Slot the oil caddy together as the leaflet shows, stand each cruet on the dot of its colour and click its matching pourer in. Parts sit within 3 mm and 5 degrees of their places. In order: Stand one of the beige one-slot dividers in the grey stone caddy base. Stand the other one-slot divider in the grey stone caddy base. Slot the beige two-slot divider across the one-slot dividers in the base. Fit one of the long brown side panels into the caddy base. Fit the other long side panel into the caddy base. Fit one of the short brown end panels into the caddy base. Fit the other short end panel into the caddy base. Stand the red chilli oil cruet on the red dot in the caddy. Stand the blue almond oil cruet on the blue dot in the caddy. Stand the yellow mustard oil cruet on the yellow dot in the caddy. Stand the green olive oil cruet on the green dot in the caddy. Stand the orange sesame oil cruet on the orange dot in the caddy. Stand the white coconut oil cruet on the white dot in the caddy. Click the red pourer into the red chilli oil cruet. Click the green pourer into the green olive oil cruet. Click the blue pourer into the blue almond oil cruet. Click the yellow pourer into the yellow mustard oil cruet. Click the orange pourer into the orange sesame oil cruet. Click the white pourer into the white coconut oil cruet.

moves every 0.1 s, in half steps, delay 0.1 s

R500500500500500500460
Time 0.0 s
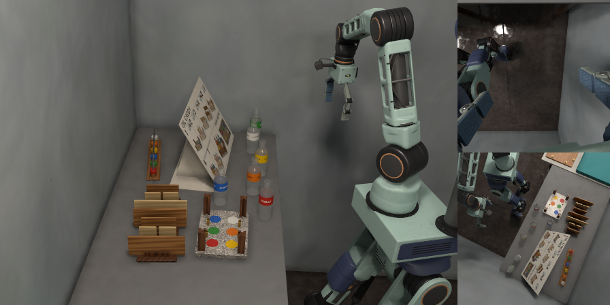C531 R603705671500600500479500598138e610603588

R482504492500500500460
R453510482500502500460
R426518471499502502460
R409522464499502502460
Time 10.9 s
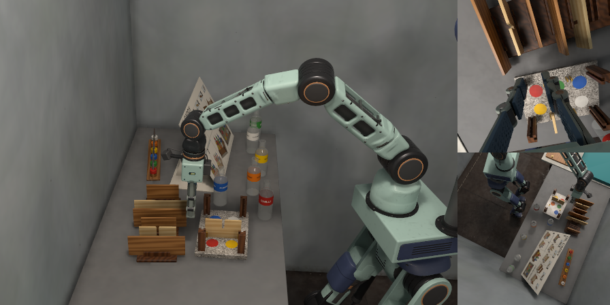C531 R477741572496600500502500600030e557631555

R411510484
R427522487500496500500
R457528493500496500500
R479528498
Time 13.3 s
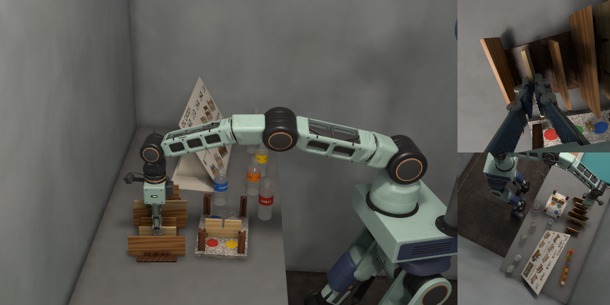C531 R455758568500600501499499600005e539665559

hold
R500476500
R504448502
R524428510e522434490
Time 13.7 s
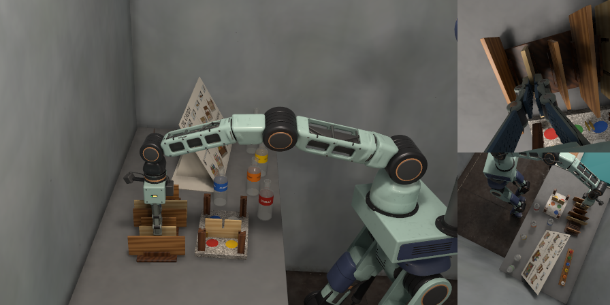C531 R455756568500600500499500600005e539664559

R548424520500502500500
R568428529500504500500
R580440536501506498500
R586458543
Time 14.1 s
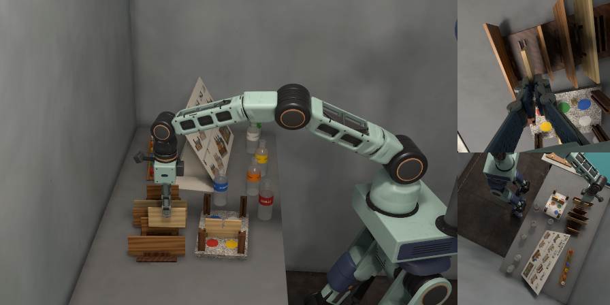C531 R464741572499600500500500600005e548645557

R593474546499504497500
R598496546499504497500
R597514543501504498500
R593528542502504496500
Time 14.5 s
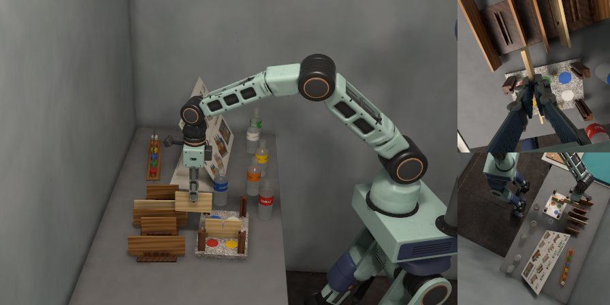C531 R484735582499600500503500600005e561626559

R588536539501506498500
R565542530
R544542519501502498500
R522532509
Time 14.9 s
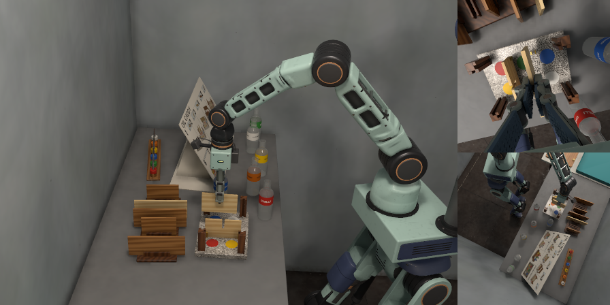C531 R503742590499600500507500600005e568619562

R507518503
R500506500
hold
hold
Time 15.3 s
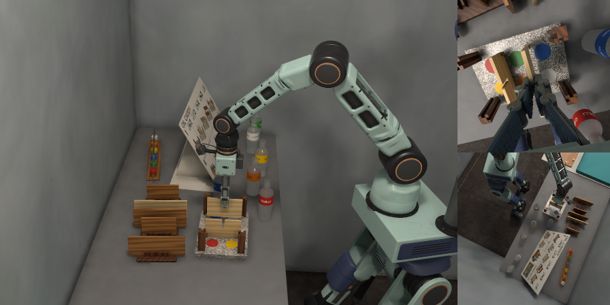C531 R506747591500600501507499600005e567620563

hold
R500508500
R500516500
R500518500
R500514500
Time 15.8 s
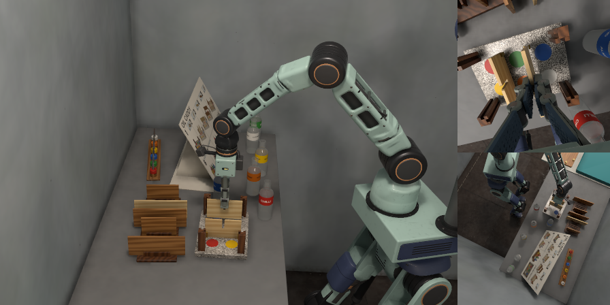C531 R506749591500600501507499600005e566621563

R499514502
R499514502
R500508500
hold
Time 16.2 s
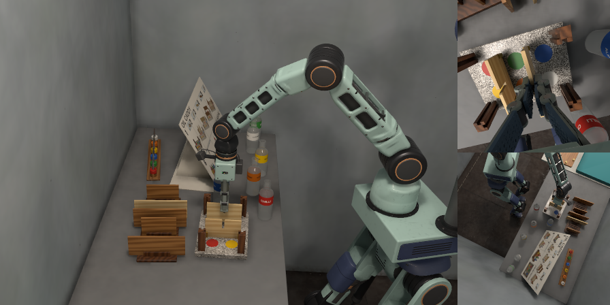C531 R506752591500600501507499600005e564623563

R500500500
hold
R500502500
R500510500
R500518500e489510495
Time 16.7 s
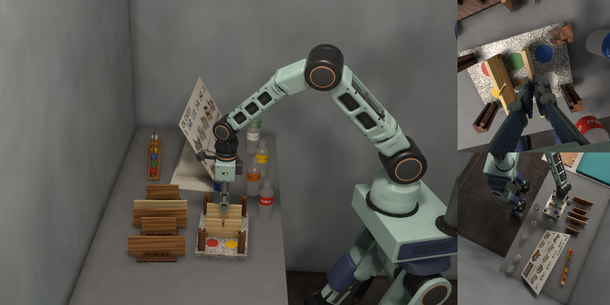C531 R506752591500600501507499600005e564623563

R500518500
R500512500
R500506500
hold
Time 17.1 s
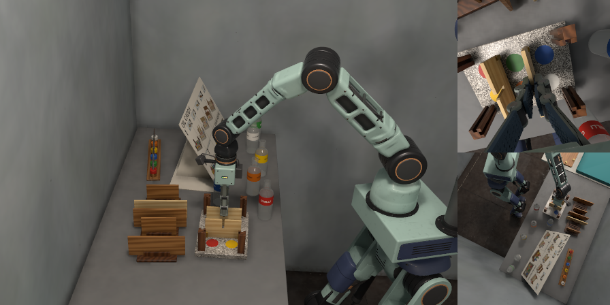C531 R506756591500600501507499600005e562625563

hold
R500502500500500500524
hold
hold
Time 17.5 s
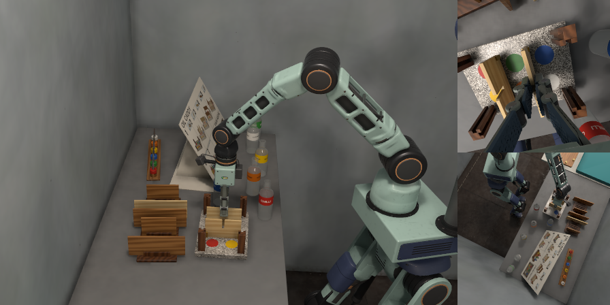C531 R506756591500600501507499600013e562625563

hold
hold
hold
R500484500
R500458500
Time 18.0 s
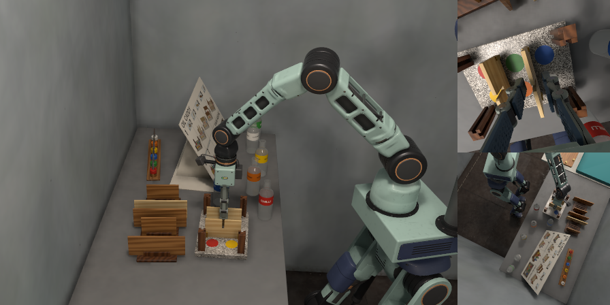C531 R506756591500600501507499600030e562625563

R484442502
R456446507499498502500
R429460513499496502500
R413476520499494502500
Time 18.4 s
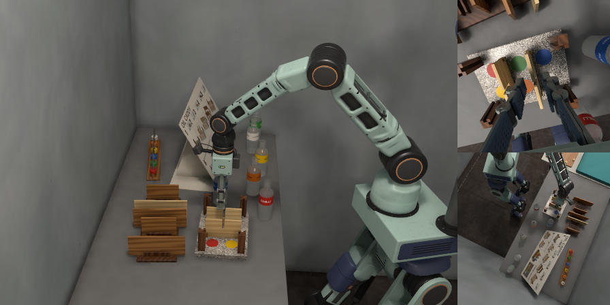C531 R501746592499600500507500600030e565622562

R406486523501494503500
R404492522500496504500
R404496522500496504500
R403498524500494504500
